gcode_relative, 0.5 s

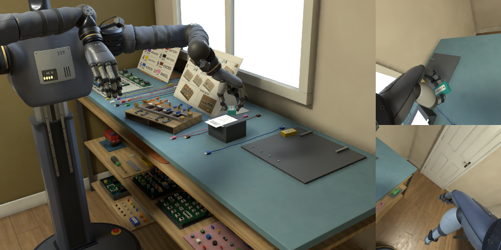R 436 73 1167, 0 0 -100, 100 0 0, 96, tips 15 -12 123, 21 106 124, 4 106 125, -13 107 122, -28 104 102. L 502 470 1030, 0 0 -100, -56 -83 0, 24, tips 14 -27 124, 23 -66 125, 6 -66 125, -10 -43 56, -22 -41 51. Base. Camera 1568 -334 1544, -79 47 -40, 52 85 -5

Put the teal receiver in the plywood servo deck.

T1 G91 G1 X-0.3 Y-0.1 Z0.1
T2 G91 G1 X0.0 Y0.0 Z0.0 A0.0 B0.0 C0.0 S8.5
T2 M100 (thumb) 0.5 0.5 1.3
M100 (base) -128.8 -0.2 0.2
